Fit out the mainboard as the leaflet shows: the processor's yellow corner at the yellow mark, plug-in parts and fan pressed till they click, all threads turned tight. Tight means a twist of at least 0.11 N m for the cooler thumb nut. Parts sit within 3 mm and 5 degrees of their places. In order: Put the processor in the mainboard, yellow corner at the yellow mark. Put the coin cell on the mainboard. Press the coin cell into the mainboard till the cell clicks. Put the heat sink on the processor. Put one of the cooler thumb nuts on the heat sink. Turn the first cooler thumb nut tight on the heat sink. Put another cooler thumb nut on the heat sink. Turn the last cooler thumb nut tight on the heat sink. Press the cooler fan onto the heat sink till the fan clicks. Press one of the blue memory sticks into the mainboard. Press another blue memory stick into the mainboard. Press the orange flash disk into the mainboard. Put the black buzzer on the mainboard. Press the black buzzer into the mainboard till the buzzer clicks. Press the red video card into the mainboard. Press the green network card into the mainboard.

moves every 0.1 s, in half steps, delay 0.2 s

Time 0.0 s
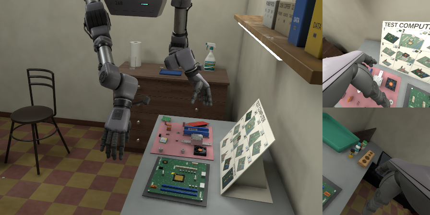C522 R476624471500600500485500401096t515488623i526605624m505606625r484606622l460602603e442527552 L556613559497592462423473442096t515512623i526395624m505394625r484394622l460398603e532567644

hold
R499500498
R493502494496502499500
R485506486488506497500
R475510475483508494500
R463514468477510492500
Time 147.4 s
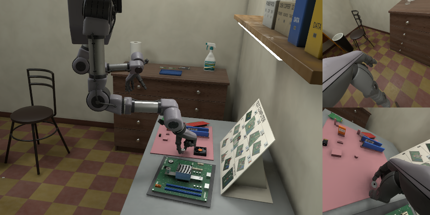C522 R539668545500600500574500567012t515527624i522564626m505544574r489540566l473538560e445601531 L476640684538592507576473441096t515512623i526395624m505394625r484394622l460398603e400594639

Rt500504500i500495500
Rt500504499i499494498l500500499
Rt501510497i499490496m500500497r500500497l500500497
Rt502515495i499486494
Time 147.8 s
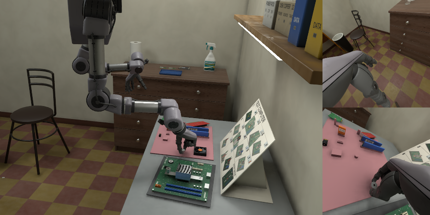C522 R539668545500600500574500567008t515529625i522560627m505544574r489540566l473538560e445601531 L476640684538592507576473441096t515512623i526395624m505394625r484394622l460398603e400594639

Rm500500497r500500497
Rt503516495i499485494m500500497r500500497l500500498
Rt503515496m500500497l500500498
Rm500500497r500500497l500500498
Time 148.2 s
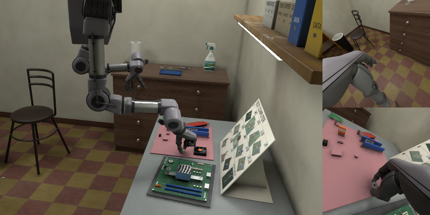C522 R539668545500600500574500567006t514531624i522559626m505544571r489540563l473538557e445601531 L476640684538592507576473441096t515512623i526395624m505394625r484394622l460398603e400594639

R500498500m500500497r500501497l500500498
R501478496499498498500
R503456488497496495500t504515496m500500497r500501497l500501498
R510444451495486480500
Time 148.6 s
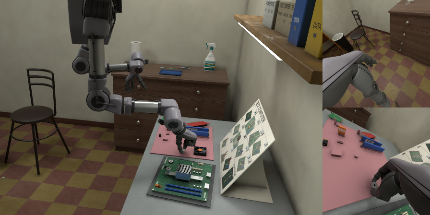C522 R539667545500600500574500567006t514531624i522559626m505544567r488541559l473538554e444601531 L476640684538592507576473441096t515512623i526395624m505394625r484394622l460398603e400594639

R517446409492474467500
R523454376487462462500m500501498r500501499l500501498
R527464367484454467500
R532478366481446479500
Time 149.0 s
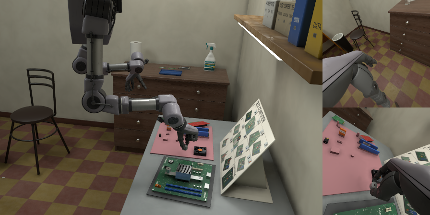C522 R542657533516599496564493577006t514531624i522559626m505544564r488542557l473539553e441598511 L476640684538592507576473441096t515512623i526395624m505394625r484394622l460398603e400594639

R532488366477442492500
R533494378481442510500
R530498396486442523500
R524500428498450534500
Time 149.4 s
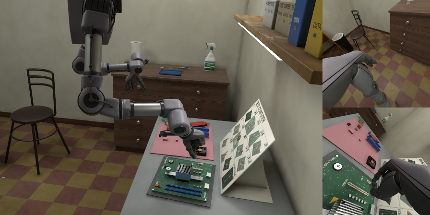C522 R548652505530595491529499596006t514531624i522559626m505545563r488543556l472540551e454587487 L476640684538592506576473441096t515512623i526395624m505394625r484394622l460398603e400594639

R516502454504460540500
R510508476507470539500
R506522491505480528500
R502530500502490515500
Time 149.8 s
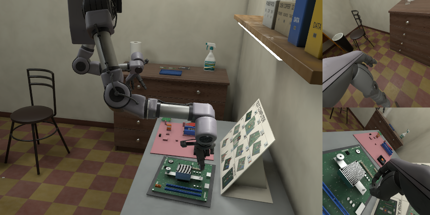C522 R552652490510599498496503600006t514531624i522559626m505545563r488543556l472540551e481582491 L476640684538592507576473441096t515512623i526395624m505394625r484394622l460398603e400594639

R497524505
R497510503
R500502502500500502500
hold
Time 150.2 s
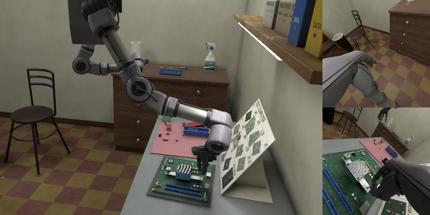C522 R552657490501600500489500599006t514531624i522559626m505545563r488543556l472540551e490579496 L476640684538592507576473441096t515512623i526395624m505394625r484394622l460398603e400594639

hold
R498508501
R498514501
R500518502
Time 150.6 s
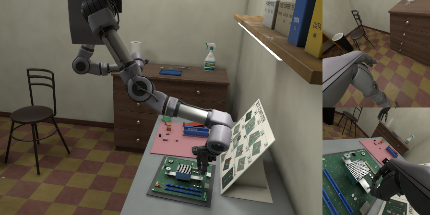C522 R552657490500600500490500599006t514531624i522559626m505545563r488543556l472540551e491579497 L476640684538592507576473441096t515512623i526395624m505394625r484394622l460398603e400594639

R501518502
R501514502
R500510502
hold
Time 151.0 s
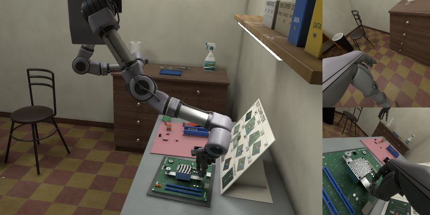C522 R551661490500600500490500599006t514531624i522559626m505545563r488543556l472540551e494578498 L476640684538592507576473441096t515512623i526395624m505394625r484394622l460398603e400594639

hold
R500502498500518500500
R501504494498540500500
R500504494498566500500t504516495l500501500
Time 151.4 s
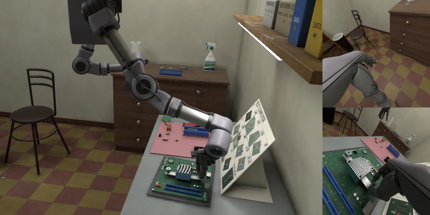C522 R552661490500600500490500600007t514530624i521559625m505545563r488543556l472540551e492579498 L476640684538592507576473441096t515512623i526395624m505394625r484394622l460398603e400594639

R500502494500584500500
R497502495500592498500
R497502497500596498500
R495504497500596500500
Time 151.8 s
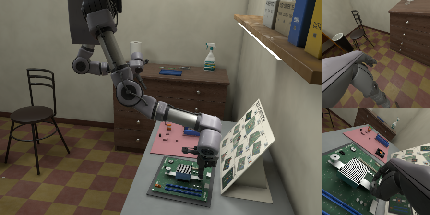C522 R552661489499600499538501592006t516532624i522560626m505545563r488543556l472540551e472584490 L476640684538592507576473441096t515512623i526395624m505394625r484394622l460398603e400594639

R495504497500596500500
R494504499500596498500
R494502499499596498500
R494502499499594498500
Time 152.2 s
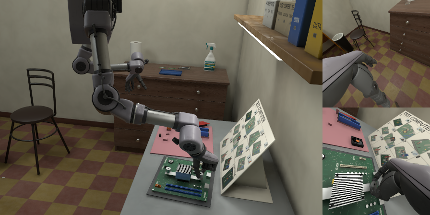C522 R552661489499600500588501548006t516532624i522560626m505545563r488543556l472541551e454589490 L476640684538592507576473441096t515512623i526395624m505394625r484394622l460398603e400594639

R494504500499594498500t503514496
R496504501498596500500
R496504501498598500500
R496502501498598500500
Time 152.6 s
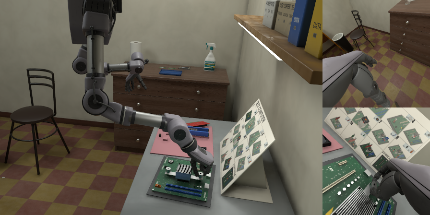C522 R551661489500600500599500485006t516532624i522561626m505545563r488543556l472541551e448595503 L476640684538592507576473441096t515512623i526395624m505394625r484394622l460398603e400594639

R496502501498596500500
R496504501500596502500
R495504503500596502500
R497504503500596502500
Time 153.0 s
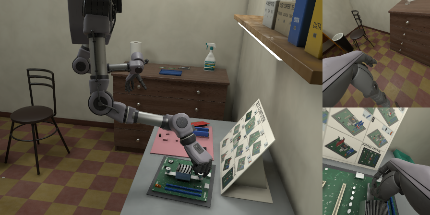C522 R551661489500600500568500426006t515531624i522560626m505545563r488543556l472541551e454599516 L476640684538592507576473441096t515512623i526395624m505394625r484394622l460398603e400594639

R497502503498596501500
R497502503498598501500
R499504504500596502500
R499504504500596502500
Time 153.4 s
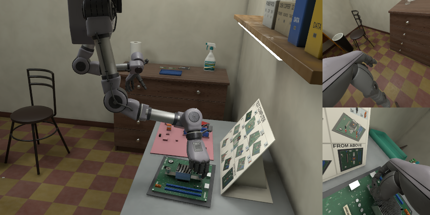C522 R550661489501600500507500400006t515531624i522560626m505545563r488543556l472541551e470598525 L476640684538592507576473441096t515512623i526395624m505394625r484394622l460398603e400594639

R499502504500598502500
R499502504500596502500
R500502502500594502500
R500502502501578502500
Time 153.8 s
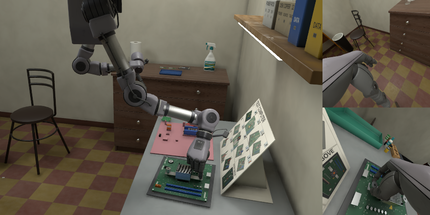C522 R550661490501600500443500418006t515531624i522560626m505545563r488543556l472541551e490589527 L476640684538592507576473441096t515512623i526395624m505394625r484394622l460398603e400594639

R500502502502556500500
R500502502500530500500
R500502502500512500500
hold
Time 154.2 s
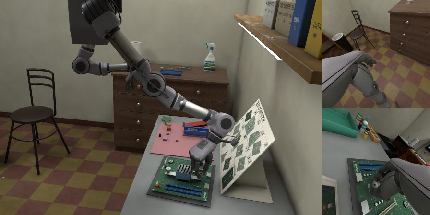C522 R551661490500600500411500454006t515531624i522560626m505545563r488543556l472541551e503580525 L476640684538592507576473441096t515512623i526395624m505394625r484394622l460398603e400594639

hold
Rt501507498i499492498
Rt500501500i500499500
Rt500499500i500501500
hold
Rt501499500i500500499
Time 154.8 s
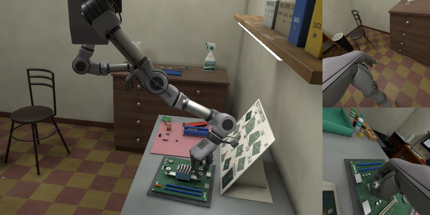C522 R551661490500600500410500456008t514530624i522562626m505545563r488543556l472541551e504579525 L476640684538592507576473441096t515512623i526395624m505394625r484394622l460398603e400594639

Rt500499500i500501500
Rt500496500i500504500
hold
Rt500498500m500500501r500500501l500500501
Rm500499505r500499505l500499504
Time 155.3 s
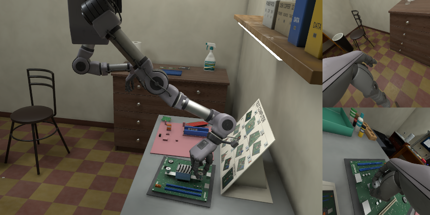C522 R551662490500600500410500456012t515528624i522564626m505545563r488543556l472541551e504579525 L476640684538592507576473441096t515512623i526395624m505394625r484394622l460398603e400594639

R498496500500488500500m500498507l501497505
R498490500500468500500m500499507r500499505l501498506
R496486499500440500500m500500506r500499505
R497486497500412500500r500499505l500500503
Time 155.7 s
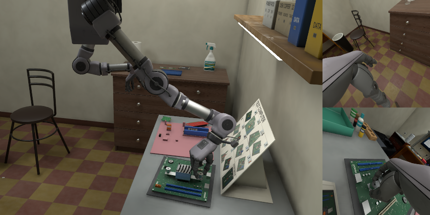C522 R551661490500600500413500451013t515526624i522566626m505543569r488541560l473538555e500583526 L476640684538592507576473441096t515512623i526395624m505394625r484394622l460398603e400594639

R497490497500396500500m500500503
R496492499500388500500
R499494498500388500500m500500501
R501496496500388498500
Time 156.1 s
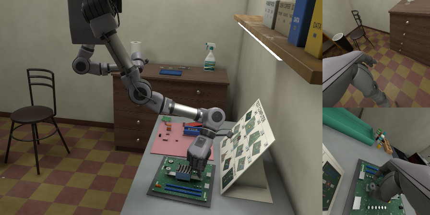C522 R550658490500600501458500409013t515526624i522566626m505543574r489540566l473538559e479595526 L476640684538592507576473441096t515512623i526395624m505394625r484394622l460398603e400594639

R501498496499386498500
R501500496499388498500
R502502499500390498500
R505500497502386499500
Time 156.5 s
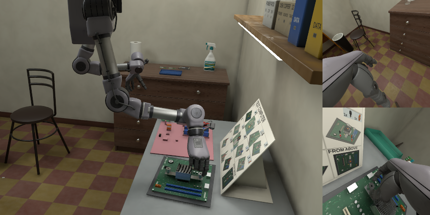C522 R550658489499600500535500406013t515526624i522566626m505543574r489540566l473538559e458599520 L476640684538592507576473441096t515512623i526395624m505394625r484394622l460398603e400594639

R503498497502386499500
R502498499502390499500
R504500499503392497500
R506500500503392497500
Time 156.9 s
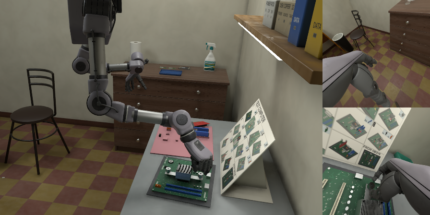C522 R550658489499600500592501460013t515526624i522566626m505543574r489540566l473538559e448596504 L476640684538592506576473441096t515512623i526395624m505394625r484394622l460398603e400594639

R504498499502392499500
R504498499502394499500
R504500499502396500500
R506502501502394500500
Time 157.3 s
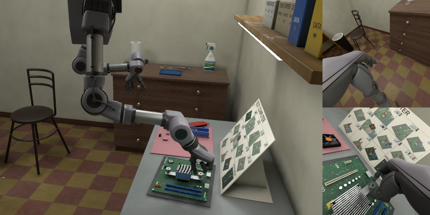C522 R551658489499600499594501535013t515526624i522566626m505543574r489540566l473538559e453588489 L476640684538592507576473441096t515512623i526395624m505394625r484394622l460398603e400594639

R506506501502390500500
R505508503504388501500
R503508505504398501500
R503508505504416501500
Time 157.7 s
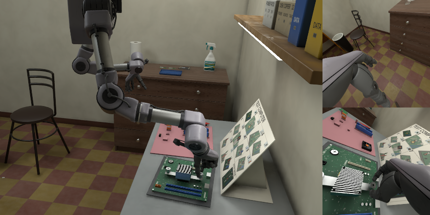C522 R551660489500600498544502590013t515526624i522566626m505543574r489540566l473538559e474584490 L476640684538592507576473441096t515512623i526395624m505394625r484394622l460398603e400594639

R501508504501444502500
R499504504500470502500
hold
hold
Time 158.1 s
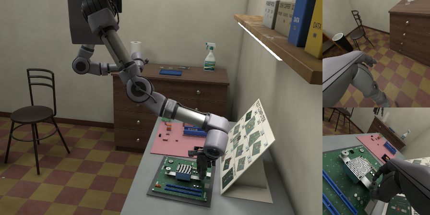C522 R552661490501600500493500600013t515526624i522566626m505543574r489540566l473538559e493578498 L476640684538592507576473441096t515512623i526395624m505394625r484394622l460398603e400594639

hold
hold
Rt501501500i500497500
Rt500505500i499494500
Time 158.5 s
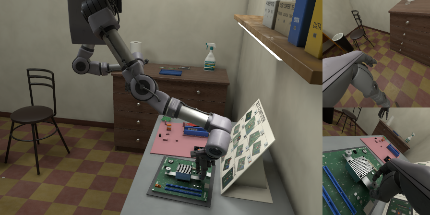C522 R552661490500600500491500600013t515526624i522566626m505543574r489540566l473538559e493578498 L476640684538592507576473441096t515512623i526395624m505394625r484394622l460398603e400594639

R500500500500502500500t500505500i499493500
Rt500505500i499493499
R500500498500504500500t501500500i500497499
R500500498500506500500t501506498i499492497m500500499r500500499
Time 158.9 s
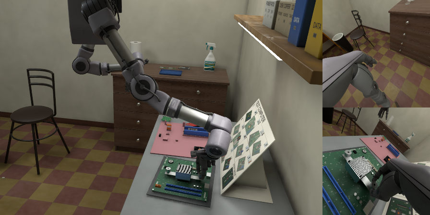C522 R552661490500600500492500600008t515530625i522561626m505543574r489540566l473538559e493578498 L476640684538592507576473441096t515512623i526395624m505394625r484394622l460398603e400594639

R500500498500520500500t501511496i499487495m500500497r500500497l500500498
R500500498500540500500t501512496i499486495
R499500496500564500500i499486495m500500497r500500497l500500498
R499498496500582500500t503512497i499485495m500500497r500500497l500500498
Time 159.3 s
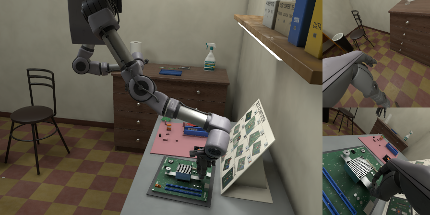C522 R552661490500600500502500600006t514531624i522560626m505543572r489540564l473538558e487581496 L476640684538592507576473441096t515512623i526395624m505394625r484394622l460398603e400594639

R499498498500590498500t503512497m500500497l500500498
R499498498500594498500i499485494m500500497r500500497l500500498
R499500496500596498500m500500497l500500498
R497500495500596500500m500500497r500501497l500501498
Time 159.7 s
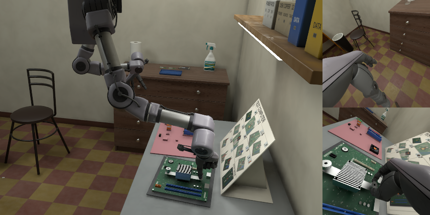C522 R552661489499600499555501583005t514531624i522560626m505543569r489540561l473538556e466586489 L476640684538592507576473441096t515512623i526395624m505394625r484394622l460398603e400594639

R497500497500594498500
R497500497499592498500m500500497r500501498l500501498
R497500497499594498500
R497500497498594500500m500501498r500501498l500501498
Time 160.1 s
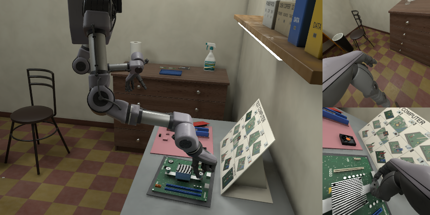C522 R551661489499600501595500531005t514532624i522560626m505543565r488541558l473539553e451591493 L476640684538592507576473441096t515512623i526395624m505394625r484394622l460398603e400594639

R496500499498596500500
R496500499498596501500
R496500499498592501500
R496500499498594501500
